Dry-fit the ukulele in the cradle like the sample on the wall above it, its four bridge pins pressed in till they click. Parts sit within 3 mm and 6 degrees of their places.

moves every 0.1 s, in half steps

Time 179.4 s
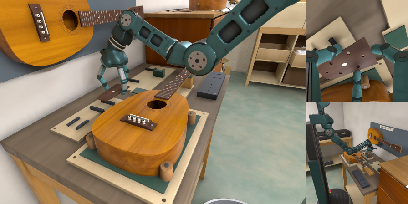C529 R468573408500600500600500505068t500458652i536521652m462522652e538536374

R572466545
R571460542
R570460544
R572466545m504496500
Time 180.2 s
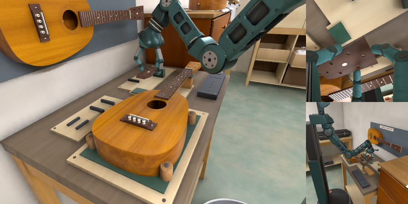C529 R502562429500600500600500505068t500458652i536521652m462522652e553539384

R586500554m504496499
R586500554i498500500m504496499
R586500554m504496499
R586500554i498500500m504496499
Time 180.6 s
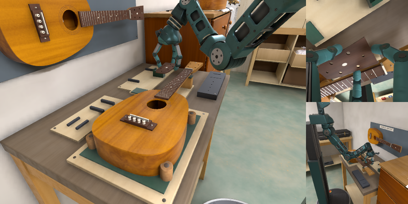C529 R521562441500600500600500505068t500458652i536521652m462522652e562539390

R586498552m504496499
R582500549m504496499
R572502545500500500500m504496499
R563502538m504496499
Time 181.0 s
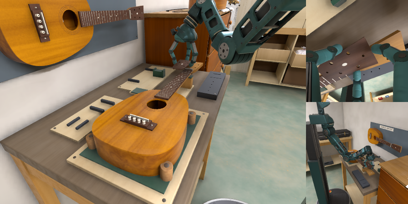C529 R539562452500600500600500505068t500458652i536521652m462522652e570536396

R557504535m504496499
R553504535m504496499
R544504528m504496499
R532502519m504496499
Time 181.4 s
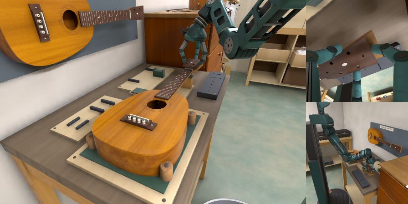C529 R551563459500600500600500505068t500458652i536521652m462522652e576534401

R517502510m504496499
Rm504496499
Rm504496499
Rm504496499
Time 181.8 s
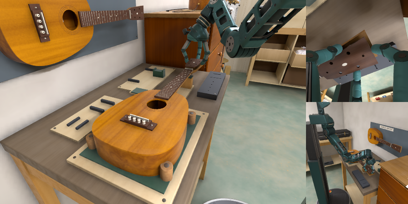C529 R553563460500600500600500505068t500458652i536521652m462522652e577533401

Rm504496499
Rm504496499
Rm504496499
R499502506m504496499
R501506512m504496499
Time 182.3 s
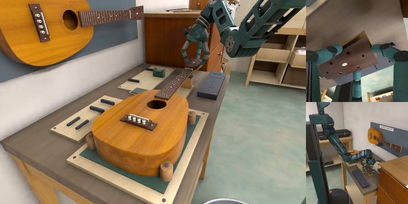C529 R553563461500600500600500505068t500458652i536521652m462522652e577533402

R501506510m504496499
R500504504m504496499
R500504500m504496499
R500504500m504496499
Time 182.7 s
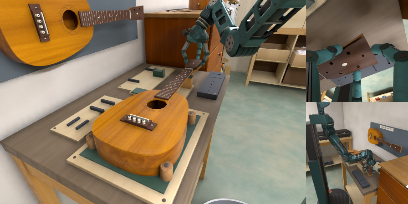C529 R553565462500600500600500505068t500458652i536521652m462522652e577532402

R500502500m504496499
Rm504496499
Ri498500500m504496500
Ri498500500m504496500
Ri498500499m504496499
Ri498500499m504495499
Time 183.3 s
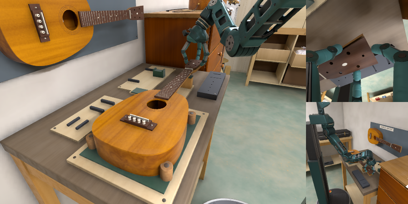C529 R553565462500600500600500505068t500458652i536521652m462522653e577532402

R500500500498500502500i498500500m504496499
R498502498i498500500m504496499
Ri498500500m504496499
R498504500i497500500m504496499
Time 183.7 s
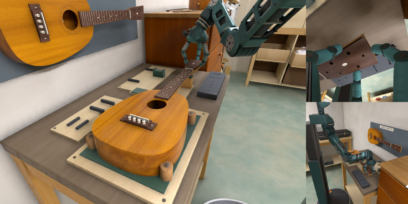C529 R553565462499600499600501505068t500458652i536521652m462522652e577532402

R500504500i498500500m504496499
R500506500i498500500m504496499
R500506500i498500499m504496499
Ri498500499m504496499
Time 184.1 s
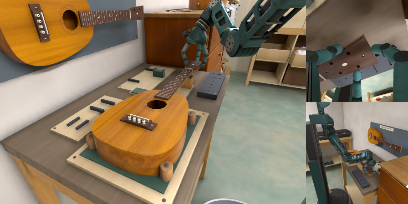C529 R553566462499600499600501505068t500458652i536521652m462522652e577533402

Ri498500499m504496499
Ri498500500m504496499
Ri498500500m504496499
Ri498500500m504496499
Ri498500500m504496499
Rt500503499i498500500m503497499
Rt500501500i499500500m501499500
Rt500499500i501500500m499500500
Rt500498500i501501500m499501500
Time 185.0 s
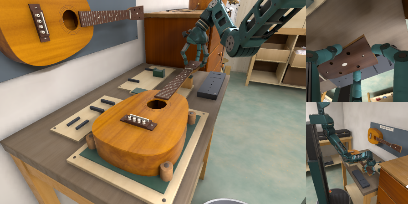C529 R553566462499600499600501505069t500457653i536521652m462522652e577533402

Rt500498500i502501500m498501500
Rt500497500i503502500m498501500
Rt500494500i506503500m495503500
Rt500489500i510506500m491505500
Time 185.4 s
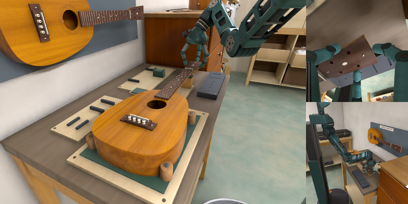C529 R553566462499600499600501505075t500454653i539522652m459523652e577533402

Rm493504500
hold
Rm498501500
hold
R500498500
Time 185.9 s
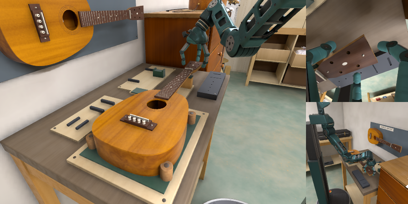C529 R553566462499600499600501505093t500445652i547527652m452527652e577533402

R500488500
R498476500
R494468497500506500500
R490468495500514500500
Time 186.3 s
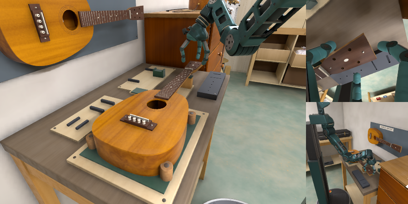C529 R552562462499600499600501503093t500445652i547527652m452528652e576532403

R485470493500522500500
R479472490500530498500
R477474488500532498500
R477476490500532500500
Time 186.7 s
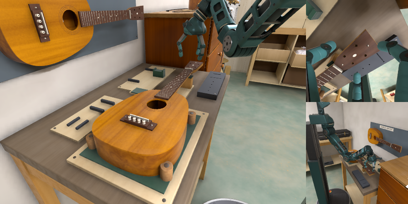C529 R548556460500600500598500483093t500445652i547527652m452528652e574533401

R477474490500532500500
R479474490500532500500
R481478492500528500500
R485482493500524500500
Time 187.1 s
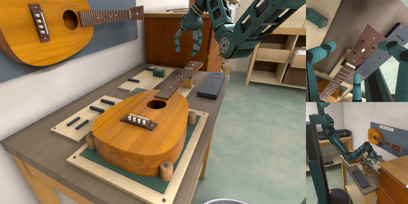C529 R544550458500600500592500460093t500445652i547527652m452528652e571533400

R490490495500514500500
hold
R500500500
hold
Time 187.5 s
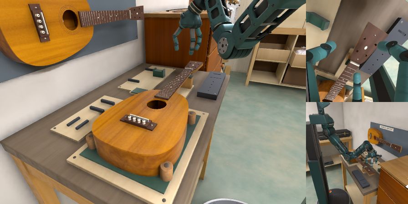C529 R542549457500600500589500454093t500445652i547527652m452528652e570533400

hold
hold
hold
hold
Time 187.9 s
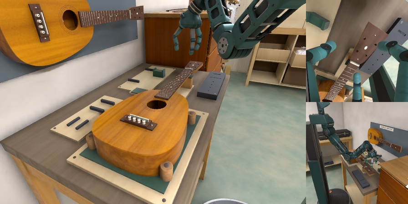C529 R542549457500600500589500454093t500445652i547527652m452528652e570533400

hold
hold
hold
hold
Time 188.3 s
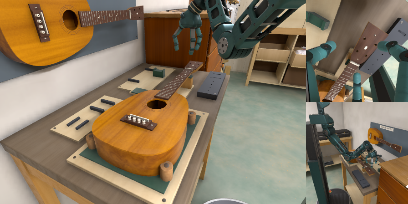C529 R542549457500600500589500454093t500445652i547527652m452528652e570533400

done
